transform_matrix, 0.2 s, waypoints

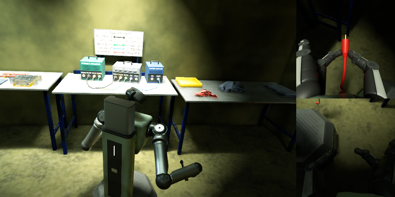R 139 -406 473, 45 49 -75, 74 -67 1, 43, tips 0 -31 144, 23 101 131, 0 30 146, -23 100 131. L 468 142 546, 72 -51 -48, -58 -82 0, 10, tips 0 13 144, 23 -88 140, 0 -14 146, -23 -84 143. Base. Camera -1075 -566 1669, 85 33 -41, 39 -92 7
right matrix: 0.498 0.741 0.450 0.139 0.557 -0.672 0.489 -0.406 0.664 0.007 -0.747 0.473; gripper: 0.043; thumb: 0.000 -0.031 0.144; index: 0.023 0.101 0.131; middle: 0.000 0.030 0.146; ring: -0.023 0.100 0.131
left matrix: 0.387 -0.578 0.719 0.468 -0.277 -0.816 -0.507 0.142 0.880 -0.003 -0.476 0.546; gripper: 0.010; thumb: 0.000 0.013 0.144; index: 0.023 -0.088 0.140; middle: 0.000 -0.014 0.146; ring: -0.023 -0.084 0.143
base: 0.000 0.000 0.000

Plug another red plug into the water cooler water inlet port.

right matrix: 0.498 0.741 0.451 0.139 0.557 -0.671 0.489 -0.406 0.665 0.008 -0.747 0.493; index: 0.023 0.103 0.128; ring: -0.023 0.103 0.128
left matrix: 0.387 -0.578 0.719 0.468 -0.277 -0.816 -0.507 0.141 0.879 -0.003 -0.476 0.566; gripper: 0.000; thumb: 0.000 -0.012 0.130; index: 0.023 -0.088 0.141; middle: 0.000 0.025 0.121; ring: -0.023 -0.088 0.140
